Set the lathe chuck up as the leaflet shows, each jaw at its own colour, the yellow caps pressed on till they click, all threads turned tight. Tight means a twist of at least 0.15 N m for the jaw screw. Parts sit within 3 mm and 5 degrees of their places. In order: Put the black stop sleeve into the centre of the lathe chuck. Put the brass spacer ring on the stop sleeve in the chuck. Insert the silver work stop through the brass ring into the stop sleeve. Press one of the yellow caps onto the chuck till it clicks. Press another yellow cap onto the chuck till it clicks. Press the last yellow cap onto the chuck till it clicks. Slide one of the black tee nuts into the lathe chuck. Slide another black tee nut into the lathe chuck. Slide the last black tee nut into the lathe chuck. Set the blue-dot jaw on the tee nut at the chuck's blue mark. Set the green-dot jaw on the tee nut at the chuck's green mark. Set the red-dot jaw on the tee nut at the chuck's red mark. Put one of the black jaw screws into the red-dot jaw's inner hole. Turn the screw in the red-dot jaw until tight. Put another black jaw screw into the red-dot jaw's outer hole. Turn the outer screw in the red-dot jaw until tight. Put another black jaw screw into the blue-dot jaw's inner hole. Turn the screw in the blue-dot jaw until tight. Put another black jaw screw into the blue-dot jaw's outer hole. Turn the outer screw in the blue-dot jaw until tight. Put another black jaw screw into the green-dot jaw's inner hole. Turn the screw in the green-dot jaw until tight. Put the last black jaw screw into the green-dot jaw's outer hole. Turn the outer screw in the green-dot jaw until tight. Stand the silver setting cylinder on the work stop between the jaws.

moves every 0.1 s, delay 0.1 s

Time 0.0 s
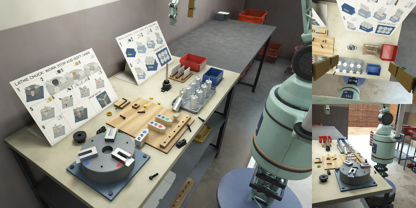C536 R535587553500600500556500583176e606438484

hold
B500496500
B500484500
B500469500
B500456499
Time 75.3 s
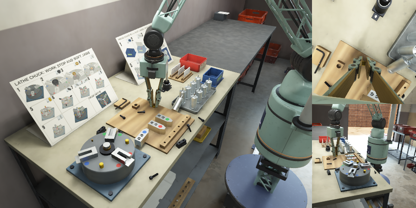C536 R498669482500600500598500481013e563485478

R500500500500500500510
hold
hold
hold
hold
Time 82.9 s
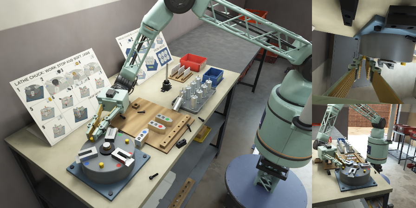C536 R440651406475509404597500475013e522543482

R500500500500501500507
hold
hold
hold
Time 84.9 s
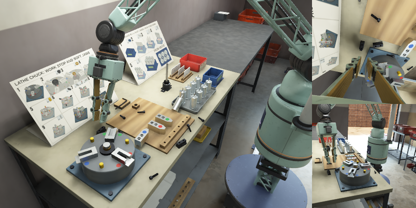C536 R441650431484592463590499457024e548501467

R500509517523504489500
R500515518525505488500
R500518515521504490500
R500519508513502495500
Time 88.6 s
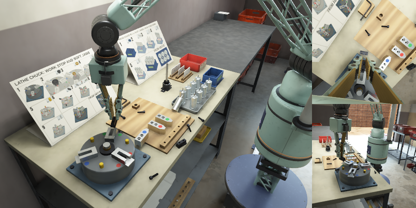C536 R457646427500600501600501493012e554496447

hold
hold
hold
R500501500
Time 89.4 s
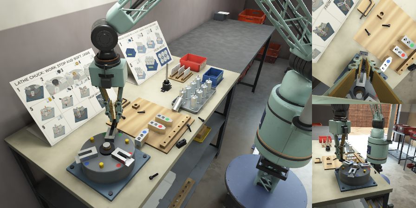C536 R457648427500600500600500493012e553497447

R500501497
R500501496
R499501495
R499501494
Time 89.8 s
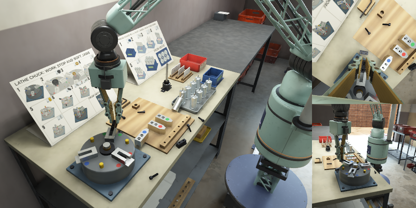C536 R457648426500600500600500493012e553497446

R500501494
R500501496
hold
hold
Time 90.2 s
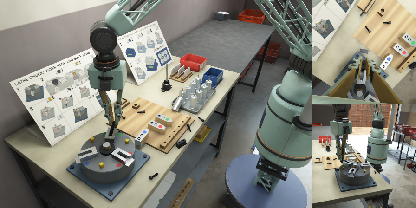C536 R457648424500600500600500493012e553498445

hold
R500500495
R499500490
R499500488
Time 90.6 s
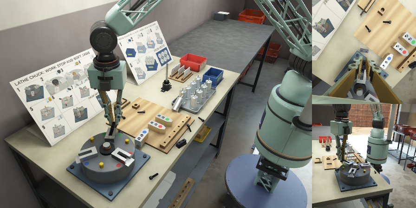C536 R457648422500600500600500493012e553498444

R499501490500500500510
R499501494500500500507
hold
hold
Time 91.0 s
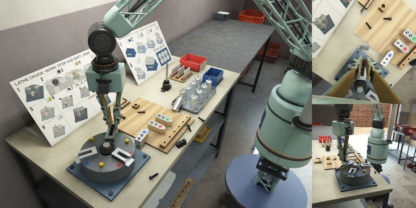C536 R457648419500600501600500493020e553499442

R500499501
R501498506
R501498510
R501498511
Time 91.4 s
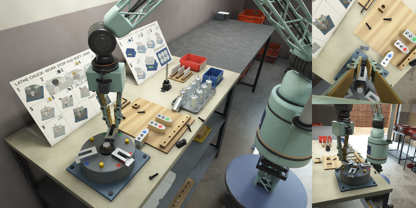C536 R457648421500600501600500493020e553498443

R500498509
R500499506
hold
hold
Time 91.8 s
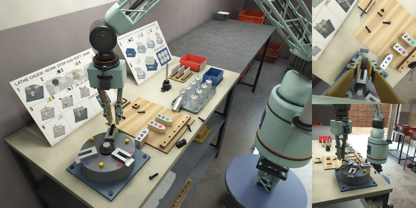C536 R457647424500600500600500493020e553497445

R501500499500500500481
hold
R500500500
hold
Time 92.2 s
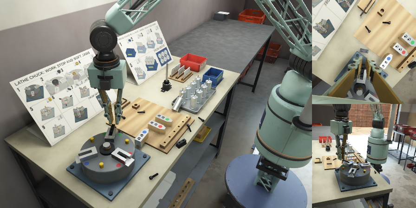C536 R457647424500600500600500493001e553497445

hold
hold
R500500499
R500500494
R499500489
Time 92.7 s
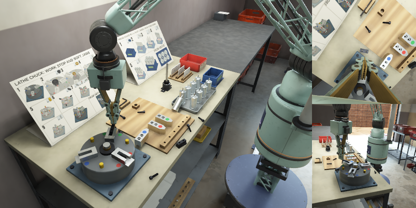C536 R457647424500600500600500493000e553497444

R499500487
R499500489
R500500493
hold
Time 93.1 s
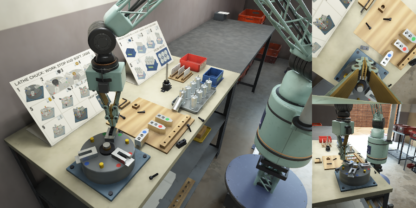C536 R457647419500600501600500493000e553498442

R500500499
hold
R500499500
R501492503500495500500
R503486508500488500518
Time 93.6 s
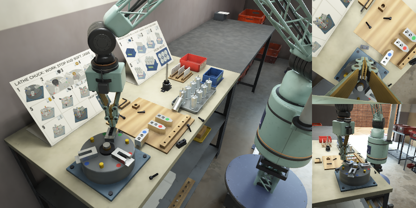C536 R457647419500600500600500493000e553498442

R506488513500477500500
R507496515500467499500
R508501515500461499500
R507502514500460499500
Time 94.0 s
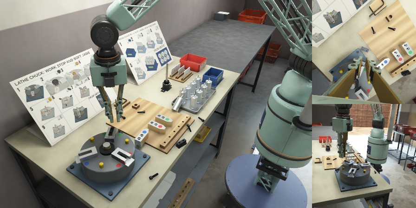C536 R459643424500600500595500531024e556494446

R507506512500460500500
R505511509500460500500
R504514506500460500500
R502517504501460499500
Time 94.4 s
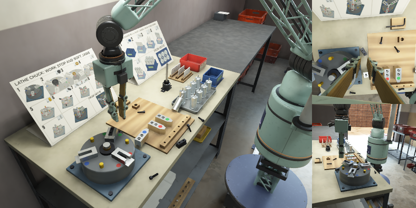C536 R462646429499600500562501579024e556494448

R502521504501462499500
R501524503500466500500
R501522502500479500500
R501519501500492501500
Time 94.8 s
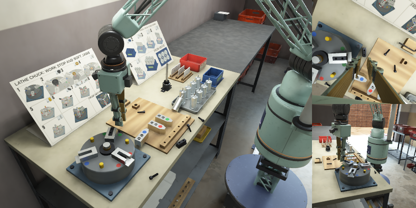C536 R462654430500600500518500598024e553497448

R501512500
hold
R500499500500500500500
hold
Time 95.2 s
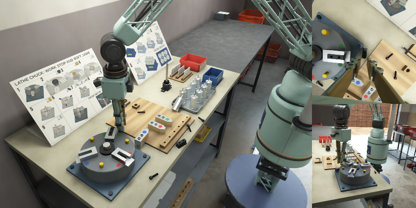C536 R463659430500600500511500599024e551499447

hold
hold
R500507500
R500515500
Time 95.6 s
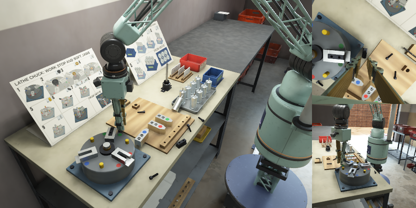C536 R463660430500600500511500599024e551499447

R499519500
R499516500
R500513500
R500511500
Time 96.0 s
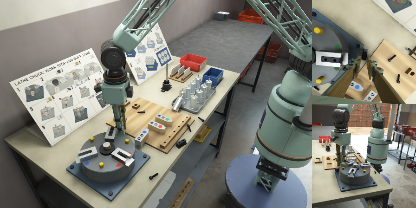C536 R462667430500600500511500599024e548503447

R500506499
R500502499500500500476
R500499500
hold
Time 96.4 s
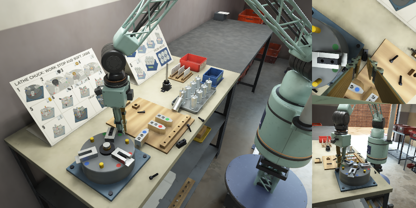C536 R462669430500600500511500599024e547504446

hold
hold
hold
hold
hold
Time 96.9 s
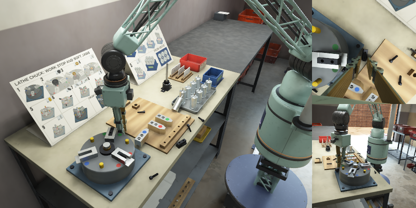C536 R462668430500600500511500599018e547504447

hold
hold
R500498500
R500488500
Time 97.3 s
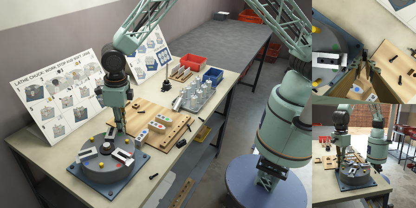C536 R462668430500600500511500599012e547504447

R500475500
R500457500500501500500
R501446498500502500500
R504439491500503500500
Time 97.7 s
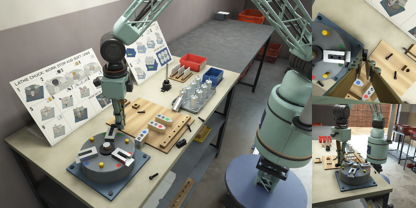C536 R462653430499600500512500599012e554496448

R507443481500505499500
R514462463501509499500
R520482446501512499500
R523497436501513499500
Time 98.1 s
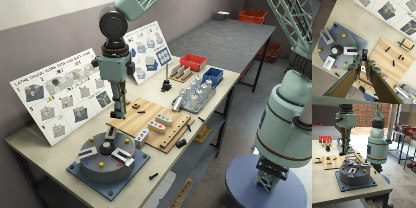C536 R468636416499600500524500597012e564487442

R524499435500513499500
R524501436499513499500
R525501437498513499500
R524500437498513499500
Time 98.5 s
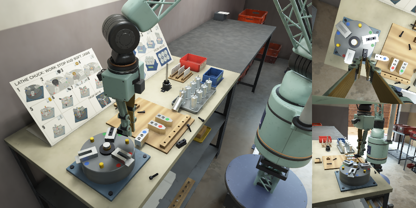C536 R478636389500600502543498590012e569487427

R523502440498513500500
R517512455498510500500
R511523472498506500500
R504527489
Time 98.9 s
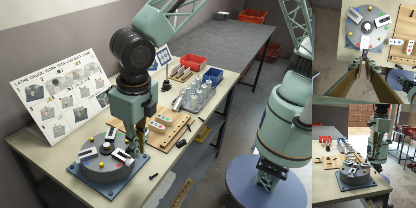C536 R485640370499600502556499583012e572490416

R501522497
R500512501
R500503501499500500500
hold
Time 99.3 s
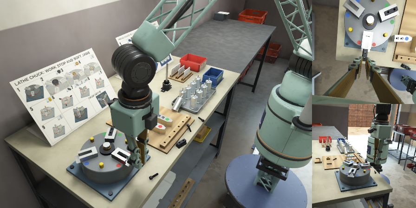C536 R486646369500600500556500583012e569492415

hold
hold
R500501500
R500503500
R500505500
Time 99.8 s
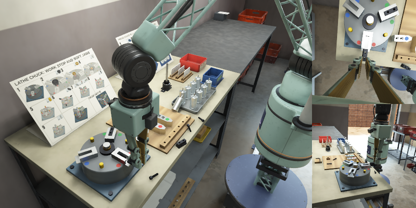C536 R486647369500600500556500583012e569493415

R500504501
R499502501
R498501502
R496501503
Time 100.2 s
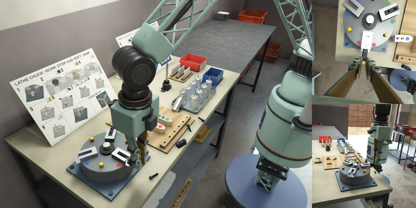C536 R485648370500600500556500583012e569493415

R496501503
R495501503
R496501503
R497501502
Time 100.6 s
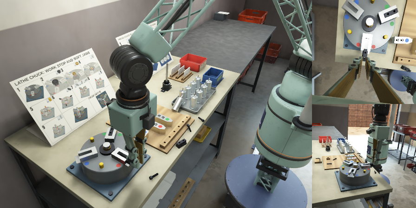C536 R483648371500600500556500583012e568494416

R498501501
hold
hold
hold
R496501503
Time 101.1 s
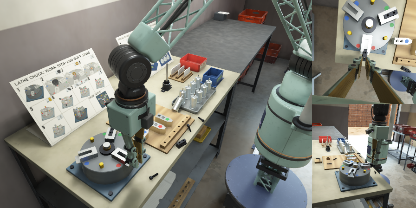C536 R483648371500600500556500583012e567494416

R492501505
R491501506
R492501506500500500510
R495501504500500500506
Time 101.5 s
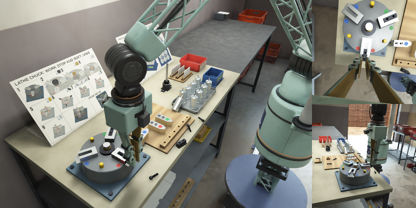C536 R480648373500600500556500583013e565495417

hold
hold
hold
R504499497
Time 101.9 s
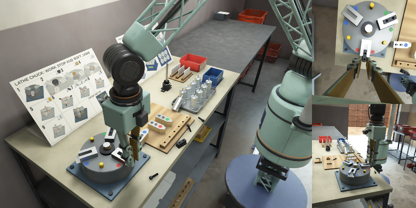C536 R479648374501600500556500583019e565495417

R508498494
R510497493
R508498495
hold
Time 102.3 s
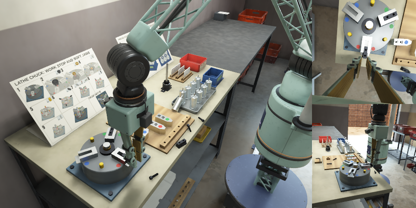C536 R483647371500600500556500583019e567494416

R501500499500500500500
hold
R500500500500500500481
R500500500
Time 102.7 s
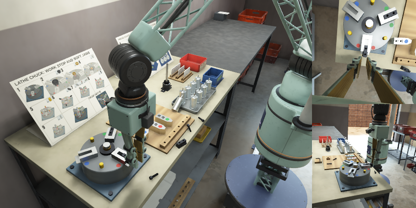C536 R483647371500600500556500583017e568494416

hold
hold
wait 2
R498500502
R493500505
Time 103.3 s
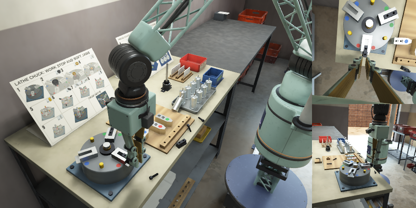C536 R483647371500600500556500583012e568494416

R489500507
R489500507
R492500506
R496500503
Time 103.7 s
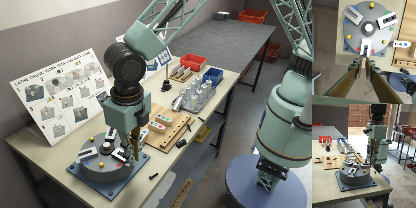C536 R479647374500600500556500583012e565495418

hold
hold
R504491502500498500500
R511482505500493500512
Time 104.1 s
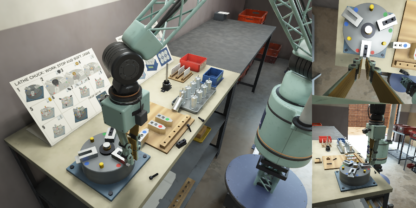C536 R479647374500600500556500583012e565495418

R525475518501483500500
R538476531501474501500
R545488540500467500500
R549495543501464499500
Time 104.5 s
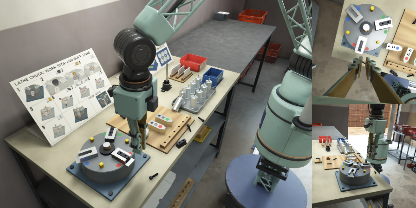C536 R490639383499600500531501595024e577481426

R548499543501465498500
R534501530501475498500
R516500514
R503501502
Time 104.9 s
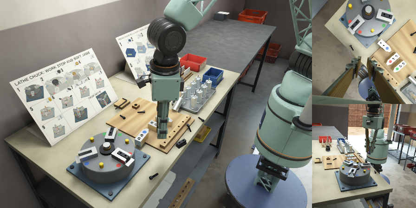C536 R506638398498600498489502599024e587472434

hold
hold
R506508505501495499500
R513515512501489499500
